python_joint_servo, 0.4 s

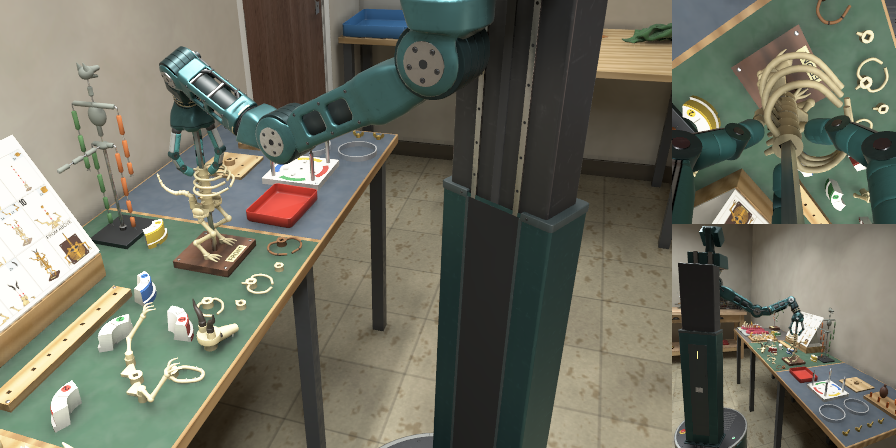R joints 75 53 62 -27 -86 -140, 184 -585 1011, 1 2 -100, 50 86 2, 36, tips 0 -26 152, 23 13 153, -22 13 152. Torso joints 704. Base. Camera 760 601 1592, -54 -68 -50, -77 64 -4
arm.servo_j([1.315, 0.929, 1.089, -0.463, -1.508, -2.451])
arm.gripper.move(0.036)
arm.move_thumb(0.000, -0.026, 0.152)
arm.move_index(0.023, 0.013, 0.153)
arm.move_middle(-0.022, 0.013, 0.152)
torso.move(0.704)
base.move(0.000, 0.000, 0.000)

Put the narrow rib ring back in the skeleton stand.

arm.servo_j([1.315, 0.986, 1.139, -0.463, -1.603, -2.498])
arm.gripper.move(0.037)
arm.move_thumb(0.000, -0.027, 0.152)
